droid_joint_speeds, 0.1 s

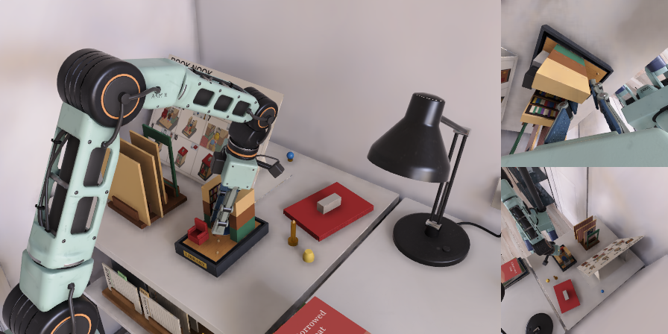R joints -11 22 1 101 12 72 35, 422 134 92, -27 15 -95, -48 -88 0, 26. Torso joints 184. Base. Camera -19 -599 817, 48 67 -57, 80 -60 -3

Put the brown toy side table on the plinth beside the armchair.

[0.00, 0.01, 0.00, 0.02, 0.00, -0.03, 0.00, 1.00, 0.000, 0.000, 0.000, 0.00]
